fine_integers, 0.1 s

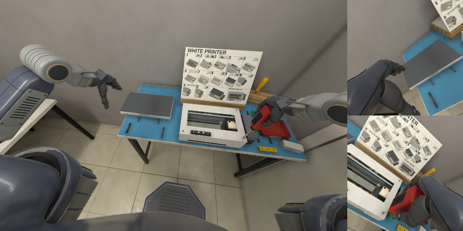R 416 -292 1058, 1 2 -100, 100 2 1, 36, tips 15 20 124, 21 71 125, 4 71 125, -12 69 122, -28 67 109. L 434 330 1073, 0 -1 -100, -100 0 0, 96, tips 15 12 123, 21 -105 125, 4 -106 125, -12 -107 122, -28 -104 102. Base. Camera 104 12 1427, 60 9 -80, 15 -99 0
41649,-29202,105805,-21904,-22419,-323,3613,1544,2033,12391,2139,7143,12536,368,7147,12548,-1244,6920,12155,-2805,6748,10926,43445,32999,107250,22189,-22180,50,9600,1524,1188,12302,2140,-10464,12461,384,-10617,12508,-1246,-10691,12164,-2831,-10437,10218,0,0,0

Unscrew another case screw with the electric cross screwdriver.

41557,-29218,105172,-21836,-22390,-261,2111,1482,4753,11607,2119,5642,12213,438,6304,12248,-1194,6574,12086,-2799,6735,10924,43484,32950,107244,22190,-22182,37,9600,1525,1216,12352,2190,-10562,12449,381,-10602,12509,-1279,-10694,12117,-2825,-10449,10262,9,-2,1
